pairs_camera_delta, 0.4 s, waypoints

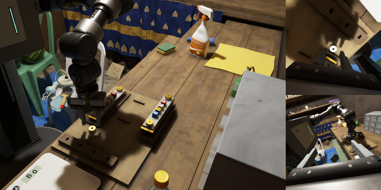R -513 -36 534, 60 -30 74, 78 43 -46, 110. L -180 93 841, -4 79 61, -100 -7 2, 41. Camera 655, 5 -79 -61

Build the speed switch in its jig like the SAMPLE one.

R: position x=+0 y=+0 z=+0 | L: position x=-2 y=+24 z=+18 rotation rx=-0.1 ry=-0.1 rz=+0.2
